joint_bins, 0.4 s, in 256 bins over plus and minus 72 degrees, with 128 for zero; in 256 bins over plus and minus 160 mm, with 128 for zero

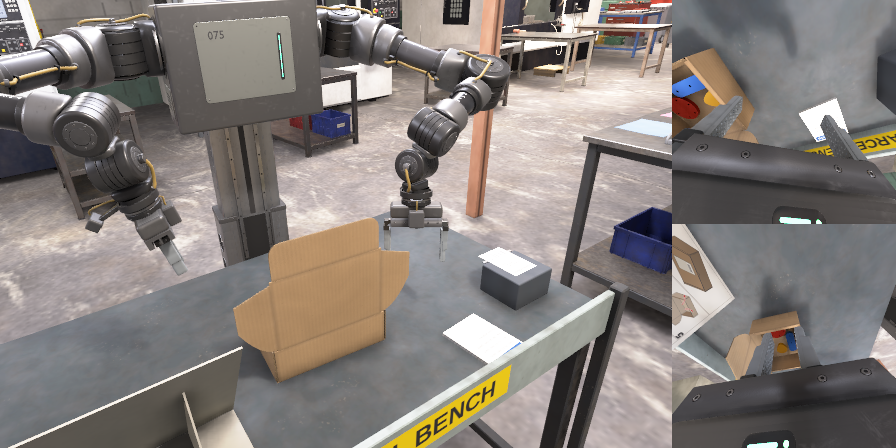R joints 87 51 -104 125 -64 -5 69, 406 -251 252, -1 26 -97, -100 -4 0, 30. L joints 68 42 -95 111 -67 -28 121, 454 245 147, 15 -9 -98, 52 85 0, 110. Torso joints 915. Base. Camera 1191 -257 680, -82 35 -45, 41 91 -5

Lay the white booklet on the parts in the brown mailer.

128 128 128 128 128 128 128 70 129 121 134 88 130 137 142 255 128 128 128 128
